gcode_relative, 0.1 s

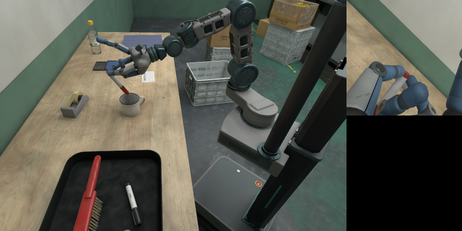R 544 429 1107, 47 83 -29, 84 -52 -12, 11, tips 0 -12 157, 124 0 138, 0 18 161, 24 0 99. Camera -102 816 1507, 48 -58 -65, -75 -66 3

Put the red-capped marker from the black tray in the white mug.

G91 G1 X0.1 Y-2.8 Z-12.4 A0.0 B0.0 C0.0 S0.0
